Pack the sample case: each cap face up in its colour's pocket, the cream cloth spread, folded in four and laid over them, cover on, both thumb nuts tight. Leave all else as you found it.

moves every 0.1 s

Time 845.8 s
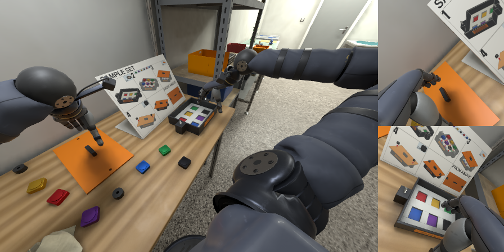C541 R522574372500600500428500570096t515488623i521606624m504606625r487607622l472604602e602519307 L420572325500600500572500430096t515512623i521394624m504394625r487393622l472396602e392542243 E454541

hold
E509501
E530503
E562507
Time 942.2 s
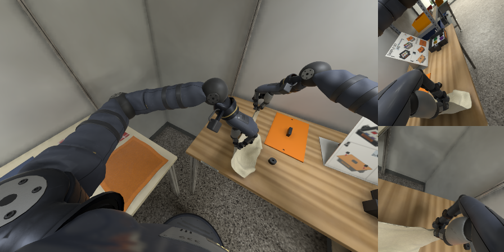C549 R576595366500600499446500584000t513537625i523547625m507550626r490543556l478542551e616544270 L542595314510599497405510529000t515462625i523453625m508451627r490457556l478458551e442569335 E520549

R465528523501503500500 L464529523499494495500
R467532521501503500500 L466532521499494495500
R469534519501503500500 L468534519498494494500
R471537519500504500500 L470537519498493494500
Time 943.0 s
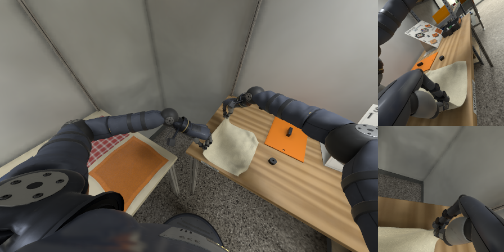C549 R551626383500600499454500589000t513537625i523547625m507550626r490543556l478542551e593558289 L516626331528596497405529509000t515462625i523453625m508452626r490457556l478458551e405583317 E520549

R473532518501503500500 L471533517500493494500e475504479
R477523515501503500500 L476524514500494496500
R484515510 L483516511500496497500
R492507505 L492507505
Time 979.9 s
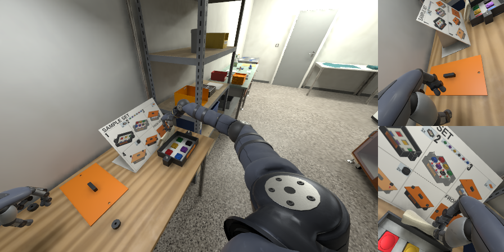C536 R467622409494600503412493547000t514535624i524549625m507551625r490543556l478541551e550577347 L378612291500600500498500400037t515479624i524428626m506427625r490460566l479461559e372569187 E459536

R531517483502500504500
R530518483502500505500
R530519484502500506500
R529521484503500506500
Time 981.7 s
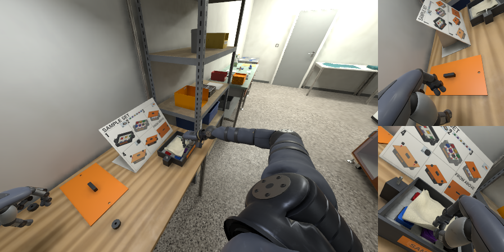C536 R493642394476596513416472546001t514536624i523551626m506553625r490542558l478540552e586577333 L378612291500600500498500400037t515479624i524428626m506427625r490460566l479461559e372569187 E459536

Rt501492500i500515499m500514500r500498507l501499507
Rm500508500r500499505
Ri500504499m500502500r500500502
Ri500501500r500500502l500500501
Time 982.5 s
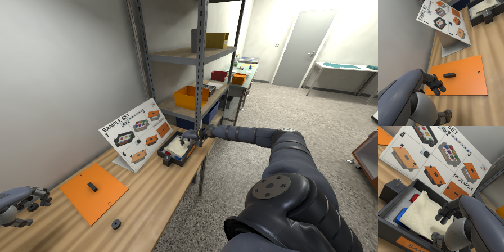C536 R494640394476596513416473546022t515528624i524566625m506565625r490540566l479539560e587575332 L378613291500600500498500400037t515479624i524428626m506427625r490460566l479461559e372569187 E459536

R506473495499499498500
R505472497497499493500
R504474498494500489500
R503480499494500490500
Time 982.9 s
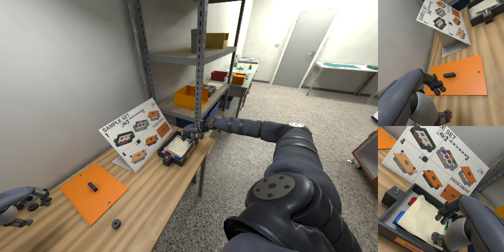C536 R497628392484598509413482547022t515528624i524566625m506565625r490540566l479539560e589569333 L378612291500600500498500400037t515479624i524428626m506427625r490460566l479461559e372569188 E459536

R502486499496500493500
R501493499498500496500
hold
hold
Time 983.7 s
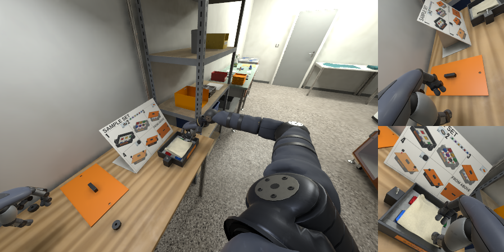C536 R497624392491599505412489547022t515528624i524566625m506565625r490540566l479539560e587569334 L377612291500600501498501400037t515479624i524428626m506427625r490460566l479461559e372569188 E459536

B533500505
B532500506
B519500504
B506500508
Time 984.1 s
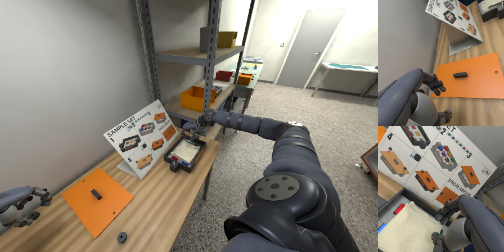C537 R499626391492600504412491547022t515528624i524566625m506565625r490540566l479539560e591569330 L379614290501600499498499400037t515479624i524428626m506427625r490460566l479461559e375569184 E459536

B499500521
R507494491 L507494490 B498500539
R500497495 L501498494 B498500554
B499500562
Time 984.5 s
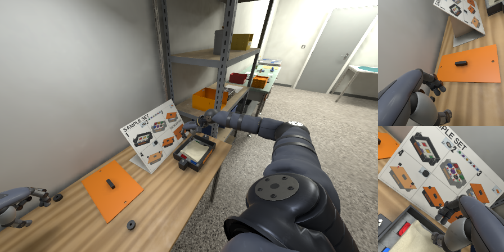C536 R497623393491599505412489547022t515528624i524566625m506565625r490540566l479539560e589569333 L377612291499600501498501400037t515479624i524428626m506427625r490460566l479461559e370569192 E459536

B500500563
B500500556
L503497497 B499500544
B499500526
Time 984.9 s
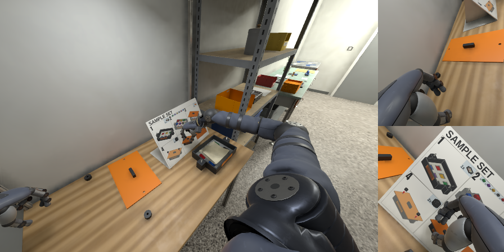C536 R497624392491600505412490547022t515528624i524566625m506565625r490540566l479539560e589569333 L378613291500600500498500400037t515479624i524428626m506427625r490460566l479461559e372569189 E459536

R503499500
R502501503 L501501504
R501502503
hold
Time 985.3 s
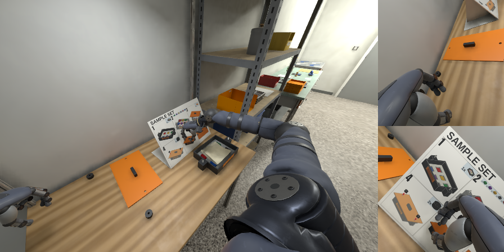C536 R498624392491600505412490547022t515528624i524566625m506565625r490540566l479539560e588569333 L378613291500600500498500400037t515479624i524428626m506427625r490460566l479461559e372569186 E459536

hold
hold
hold
hold
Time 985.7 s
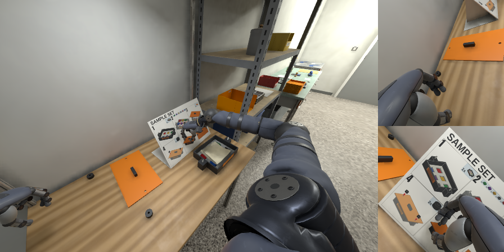C536 R498624392491599505412490547022t515528624i524566625m506565625r490540566l479539560e588569334 L378612291500600500498500400037t515479624i524428626m506427625r490460566l479461559e372569187 E459536

hold
hold
R498499492500504500500t500494500i500506500m500506500
R495500484500510500500
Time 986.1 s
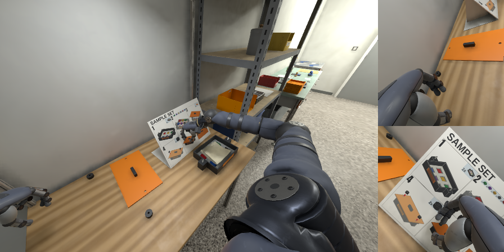C536 R497624390491599505414490551028t515525624i524569625m506568625r490540566l479539560e588568333 L378612291500600500498500400037t515479624i524428626m506427625r490460566l479461559e372569187 E459536

R493501474499516499500
R490502466499520499500
R486501461499525499500
R483501459498529499500
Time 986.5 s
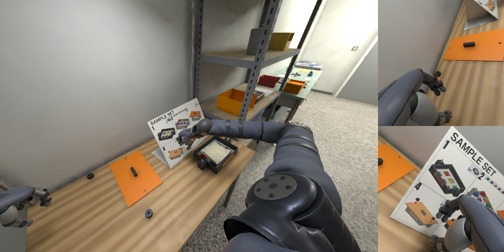C536 R492625375495600506435492575034t515522624i524572625m506571625r490540566l479539560e589568333 L378612291500600500498500400037t515479624i524428626m506427625r490460566l479461559e372569187 E459536

R480500462499531499500
R478501465499531499500
R476501469499531499500
R473501472498531499500
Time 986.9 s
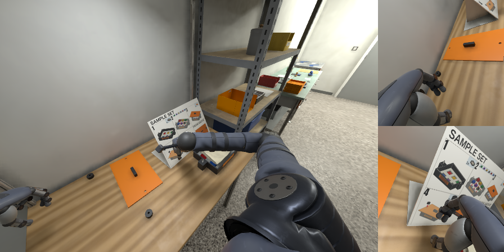C536 R483625361498600506474494596034t515522624i524572625m506571625r490540566l479539560e575583337 L378612291500600500498500400037t515479624i524428626m506427625r490460566l479461559e372569187 E459536

R465502474498531499500
R457502474498530499500e417531507
R455502479498526499500e423497514
R459501488499521500500e436466520
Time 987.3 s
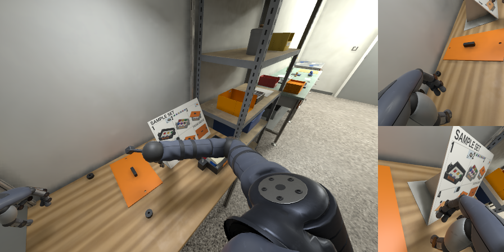C536 R466626351500600504515496599034t515522624i524572625m506571625r490540566l479539560e544593342 L378613291500600500498500400037t515479624i524428626m506427625r490460566l479461559e372569187 E459536

R464500495499519500500e444456517
R459500499499521500500e439461507
R449501502499525501500e431471495
R444502504498527501500e429481484
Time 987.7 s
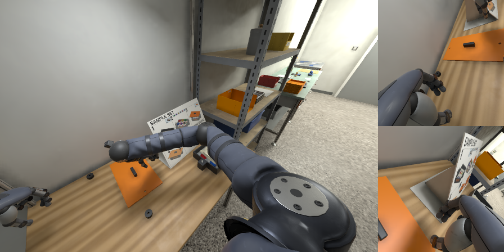C536 R446627351500600502547498588034t515522624i524572625m506571625r490540566l479539560e516577345 L378613291500600500498500400037t515479624i524428626m506427625r490460566l479461559e372569187 E459536

R446504504498527501500e432486476
R455507504499525501500e441486473
R465509503499521501500e451488472
R473513503499514501500e462494473
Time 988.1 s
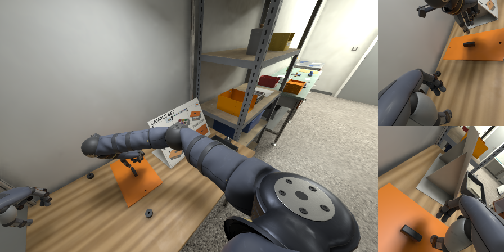C536 R428629352500600500574500568034t515522624i524572625m506571625r490540566l479539560e491571334 L378612291500600500498500400037t515479624i524428626m506427625r490460566l479461559e372569187 E459536

R477519503
R484522503
R493521502501500500500
R499515501
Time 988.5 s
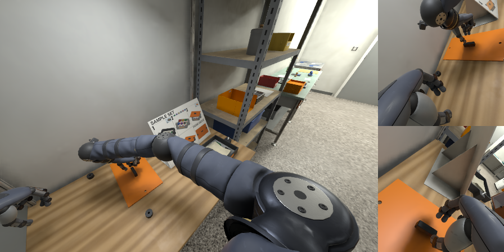C536 R423638353501600500576500566034t515522624i524572625m506571625r490540566l479539560e481573325 L378613291500600500498500400037t515479624i524428626m506427625r490460566l479461559e372569187 E459536

R501507500
hold
hold
R500501500t500501500m500499500
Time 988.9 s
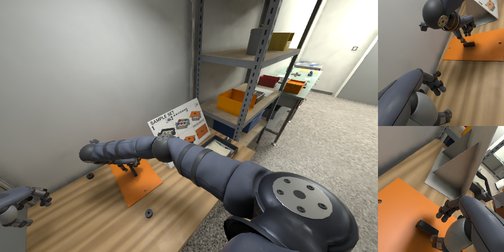C536 R422639353500600500575500566034t515522624i524572625m506571625r490540566l479539560e481574324 L378612291500600500498500400037t515479624i524428626m506427625r490460566l479461559e372569187 E459536

R499508503t500502500
R497515506t501509499i500496500m500496499r500501498l500500499
R497520505t500502500i500499500m500499500r500501500l501500500
R498521503500499500500t500508498i500496499m500495499r500500498l500500499
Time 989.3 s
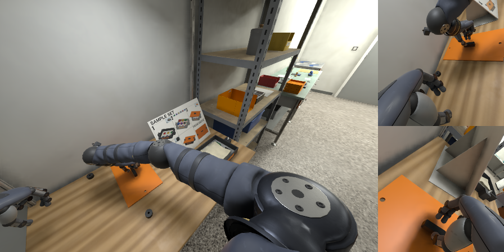C536 R421646355500600500575500566027t516527624i524570625m506569625r490541565l479539559e478577320 L378612291500600500498500400037t515479624i524428626m506427625r490460566l479461559e372569187 E459536

R500520502t499502501i500496501m500496501r500500501l500500501
R500516500i500497501
R500509500t500500501i500497500m500496500
Rt500503500i500493500m500495500
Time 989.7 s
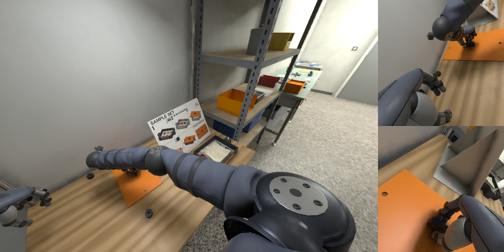C536 R421652355500600500575500566019t515530624i524565625m506563625r490541566l479539560e476580316 L378612291500600500498500400037t515479624i524428626m506427625r490460566l479461559e372569187 E459536

Rt500505500i500494500m500495500
Ri500495500m499500500
Rt500502500i500497500m500501500
R500499500t501513496i499492498m500493497r500500499l500500498
R500491500t503525490i498486495m500486495r500500497
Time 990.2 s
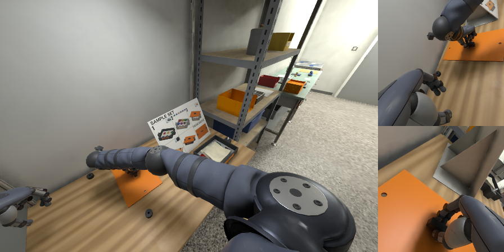C536 R421651355500600500575500566012t515533625i524561626m506561625r490541566l479539560e476580316 L378612291500600500498500400037t515479624i524428626m506427625r490460566l479461559e372569187 E459536

R500480500t504531486i497483493m499484493l501500497
R500466500t503528487i497484493m499486493r500500497
R501457500t503528488m499485493r500500497l501501497e508476519
R501453500t503526489i497485494m499486493r500500497
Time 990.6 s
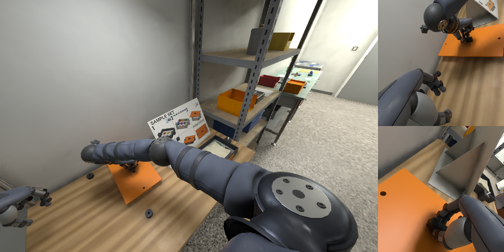C536 R421639355500600500575500566010t515534624i524559626m507560625r490540562l479539556e479574322 L378612291500600500498500400037t515479624i524428626m506427625r490460566l479461559e372569187 E459536

R501456500t503525490m498487494r500500497l500500498
R500466499t503524490i498487495r500500497l500500498
R500477499t503523491m499488495l500500498
R500488500r500501497l500501498
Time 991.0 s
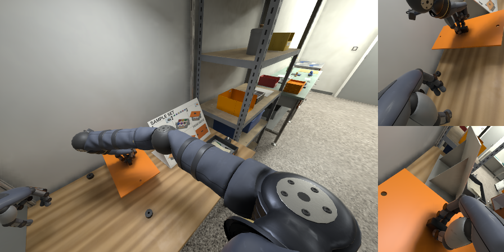C536 R421625355500600500575500566010t515534624i524559626m506559625r490540559l479540553e481567326 L378612291500600500498500400037t515479624i524428626m506427625r490460566l479461559e372569187 E459536

Rt503522492i497488496m500489495l500501498
hold
Rt503521492r499501499l500501499
R501497499t503520493i498489496m498490495
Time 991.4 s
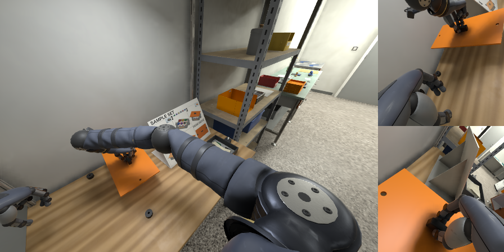C536 R421624355500600500575500566010t515534624i523559626m507559626r490541557l478541551e481567326 L378612291500600500498500400037t515479624i524428626m506427625r490460566l479461559e372569187 E459536

R501488499t502519493r499501499
R503478497r500501499
R511473489500497500500t502520493e514481516
R519474480500492500500t502521492i498488496e526475524
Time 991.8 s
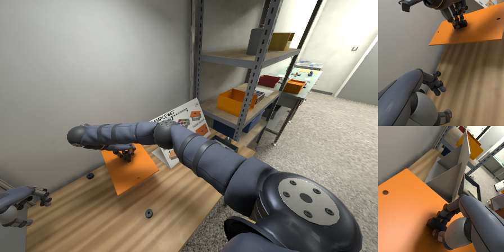C536 R423617353500600500574500568010t515534624i523559626m505559625r490542556l478542551e484562330 L378613291500600500498500400037t515479624i524428626m506427625r490460566l479461559e373569187 E459536

R526481475500483500500e533470528
R530489471499476500500e537475526
R535494467499472499500e537484523
R538496464499471499500e537492520
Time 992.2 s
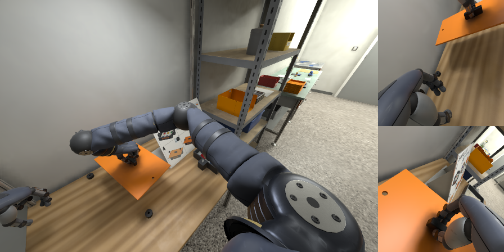C536 R435612341500600501549500587010t515534624i523559626m505559625r490543556l478542551e499553341 L378612291500600500498500400037t515479624i524428626m506427625r490460566l479461559e372569187 E459536

R541498467499470499500e539493518
R544499474499469499500e544492517
R547499485499473499500e550493516
R549499495499478500500e557495514
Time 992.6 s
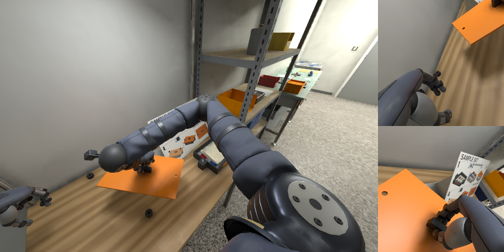C536 R454611330500600500508499600010t515534624i523559626m505559625r490543556l478542551e518550348 L378612291500600500498500400037t515479624i524428626m506427625r490460566l479461559e372569187 E459536

R550499508500482500500e566495511
R549499519500485499500e572496505
R546499527500487499500e576497498
R544499531499488500500e579501489
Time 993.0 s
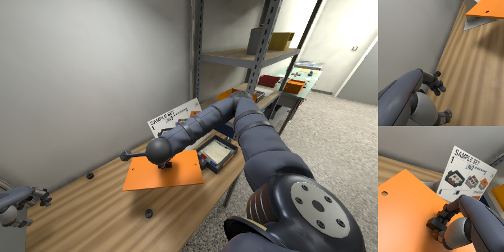C536 R474611337500600501485499599010t515534624i523559626m505559625r490543556l478542551e548548350 L378612291500600500498500400037t515479624i524428626m506427625r490460566l479461559e372569187 E459536

R544499532499489500500e579504481
R545499532500489500500e577508473
R544498532501489500500e572510467
R544498532501488500500
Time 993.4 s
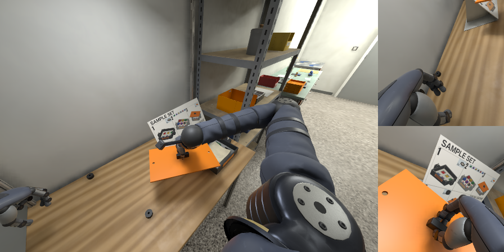C536 R493612351500600500468500595010t515534624i523559626m505559625r490543556l478542551e580552340 L378613291500600500498500400037t515479624i524428626m506427625r490460566l479461559e372569187 E459536

R544499532500488499500
R543499533500489500500
R543498533501489500500e539511459
R544499532501488500500e530513463
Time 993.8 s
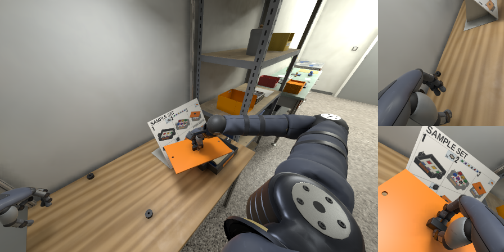C536 R509613364500600500454500589010t515534624i523559626m505559625r490543556l478542551e601556322 L378613291500600500498500400037t515479624i524428626m506427625r490460566l479461559e372569187 E459536

R543499532500488500500
R543499532500488500500
R541503530501487499500
R537505527501486500500
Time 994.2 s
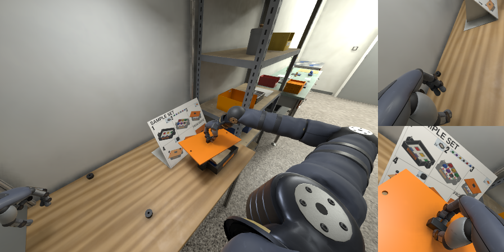C536 R530613379500600500438500578010t515534624i523559626m505559625r490543556l478542551e609559312 L378612291500600500498500400037t515479624i524428626m506427625r490460566l479461559e372569187 E459536

R530509522501489500500
R523511517e500503499
R515516511e499503501
R509520506e498501503
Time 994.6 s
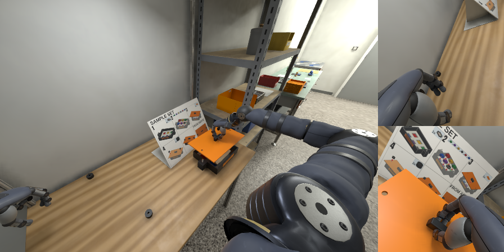C536 R540618387500600501430499572010t515534624i523559626m505559625r490543556l478542551e610559310 L378612291500600500498500400037t515479624i524428626m506427625r490460566l479461559e372569187 E459536

R504523502e498499503
R502525500e497499505
R500522500e496499506
R500519499
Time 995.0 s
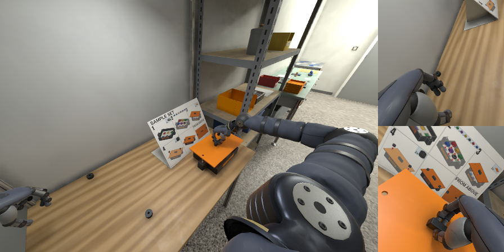C536 R542629388500600501430500572010t515534624i523559626m505559625r490543556l478542551e609559312 L378612291500600500498500400037t515479624i524428626m506427625r490460566l479461559e372569187 E459536

R499510499
R500504499
R499499499500499500500
R500498499
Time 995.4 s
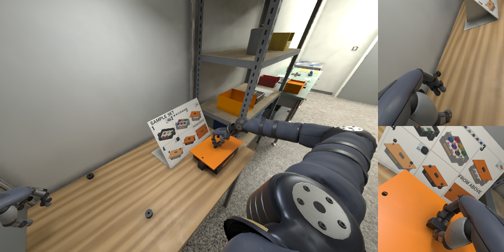C536 R542633388500600501430499572010t515534624i523559626m505559625r490543556l478542551e608559313 L378613291500600500498500400037t515479624i524428626m506427625r490460566l479461559e372569187 E459536

hold
hold
R499500499502499500500
R498501499504499500500
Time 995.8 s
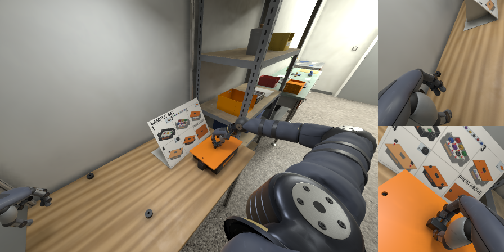C536 R541633388500600502429499571010t515534624i523559626m505559625r490543556l478542551e608559313 L378613291500600500498500400037t515479624i524428626m506427625r490460566l479461559e372569187 E459536

R499504498503499500500t501521492m500490496
R500506499
R500505500
hold
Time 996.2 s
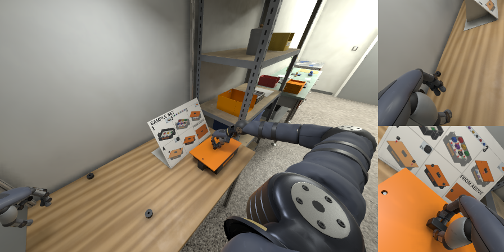C536 R541635388500600504429497570010t514534624i523559626m506560626r490543556l478542551e608559313 L378613291500600500498500400037t515479624i524428626m506427625r490460566l479461559e372569187 E459536

Rt501520493
hold
hold
R500498499t501519493m500491495
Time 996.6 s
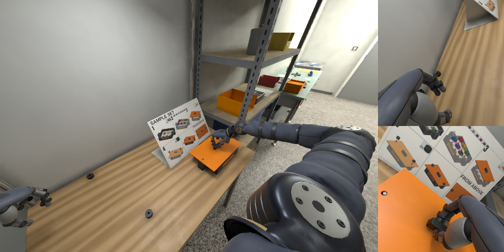C536 R541635388500600504429497570010t514534624i523559626m506559626r490543556l478542551e608559314 L378613291500600500498500400037t515479624i524428626m506427625r490460566l479461559e372569187 E459536

R500498499
hold
R500498499
hold
R500498499t502520493
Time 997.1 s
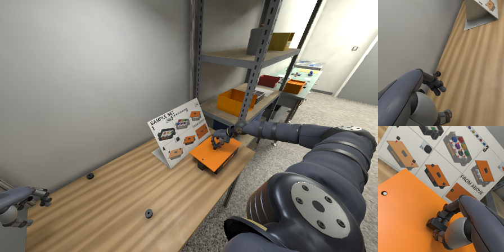C536 R541635388500600504429497570010t515534624i523559626m506559625r490543556l478542551e608559313 L378613291500600500498500400037t515479624i524428626m506427625r490460566l479461559e372569187 E459536

hold
R500500499
R500503499
R500506499
R500507499
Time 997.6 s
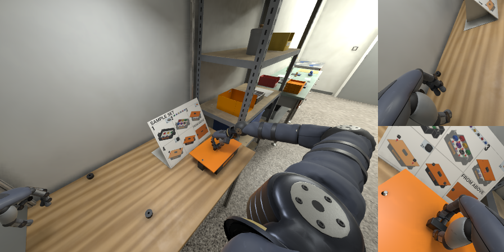C536 R541637387500600504429497570010t515534624i523559626m506559625r490543556l478542551e608559314 L378613291500600500498500400037t515479624i524428626m506427625r490460566l479461559e372569187 E459536

R500507499t501513496i499493498m500494498
R500504499t500502500i500499500m500499500
Rt500499500i500501500m500501500
Rt500498500i500502500m500503500
